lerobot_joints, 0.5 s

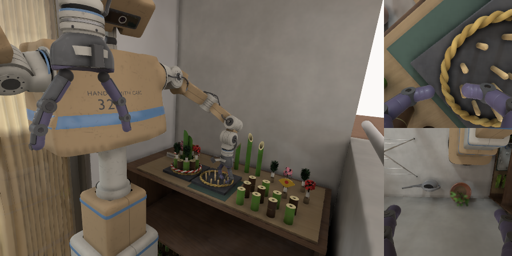R joints 141 34 -109 114 -83 42 75, 324 -249 467, 0 0 -100, 0 100 0, 126, tips 0 -74 146, 0 74 147. L joints 9 69 -36 96 -65 -23 66, 236 483 55, 0 0 -100, -84 54 0, 33, tips 0 25 131, 0 -24 131. Torso joints 606. Base. Camera 656 -423 560, -56 79 -23, 81 59 5
{"right_j1.pos": 141.2, "right_j2.pos": 33.8, "right_j3.pos": -109.5, "right_j4.pos": 114.1, "right_j5.pos": -83.4, "right_j6.pos": 42.1, "right_j7.pos": 75.5, "right_grip.pos": 100, "right_thumb_x.pos": 0.0, "right_thumb_y.pos": -74.4, "right_thumb_z.pos": 146.1, "right_index_x.pos": 0.0, "right_index_y.pos": 73.6, "right_index_z.pos": 146.7, "left_j1.pos": 8.8, "left_j2.pos": 68.7, "left_j3.pos": -35.9, "left_j4.pos": 95.7, "left_j5.pos": -65.5, "left_j6.pos": -23.4, "left_j7.pos": 66.0, "left_grip.pos": 26, "left_thumb_x.pos": 0.0, "left_thumb_y.pos": 25.0, "left_thumb_z.pos": 130.7, "left_index_x.pos": 0.0, "left_index_y.pos": -24.2, "left_index_z.pos": 130.8, "t1.pos": 606.2, "forward.pos": 0.0, "left.pos": 0.0, "turn_left.pos": 0.0}

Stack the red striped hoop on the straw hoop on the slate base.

{"right_j1.pos": 141.1, "right_j2.pos": 33.8, "right_j3.pos": -109.6, "right_j4.pos": 114.0, "right_j5.pos": -83.5, "right_j6.pos": 42.0, "right_j7.pos": 75.3, "right_grip.pos": 100, "right_thumb_x.pos": 0.0, "right_thumb_y.pos": -74.4, "right_thumb_z.pos": 146.1, "right_index_x.pos": 0.0, "right_index_y.pos": 73.6, "right_index_z.pos": 146.8, "left_j1.pos": -10.8, "left_j2.pos": 93.0, "left_j3.pos": -38.3, "left_j4.pos": 100.4, "left_j5.pos": -41.1, "left_j6.pos": -4.8, "left_j7.pos": 64.0, "left_grip.pos": 26, "left_thumb_x.pos": 0.0, "left_thumb_y.pos": 25.0, "left_thumb_z.pos": 129.7, "left_index_x.pos": 0.0, "left_index_y.pos": -23.9, "left_index_z.pos": 130.9, "t1.pos": 606.3, "forward.pos": 0.0, "left.pos": -0.2, "turn_left.pos": 0.0}
